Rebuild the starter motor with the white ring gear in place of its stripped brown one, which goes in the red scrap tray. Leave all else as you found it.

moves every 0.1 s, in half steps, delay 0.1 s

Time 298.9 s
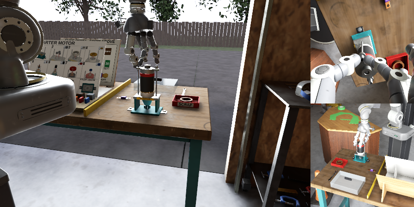C520 R482531458500600500574500567005t500484675i530595676m500513677r470595676e435410388

R503500500500598500500
R503500500500598500500
R503500500501598498500
R503500500500598497500
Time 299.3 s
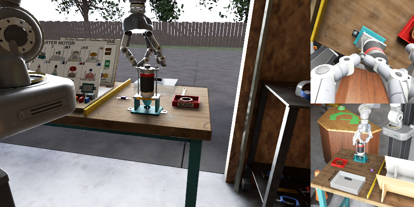C520 R482531458499600500600501507005t500484675i530595676m500513677r470595676e434410389

R503500500500596500500
R503500500500598500500
R503500500500598500500
R503500500500598500500
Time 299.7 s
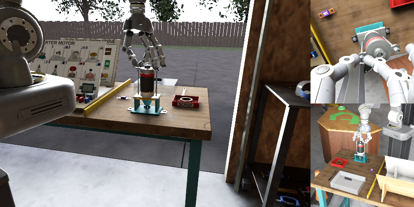C520 R482531458500600500577500436005t500484675i530595676m500513677r470595676e433410389

R503500500500598500500
R503500500500598500500
R501500498498598499500
R501500498498598499500
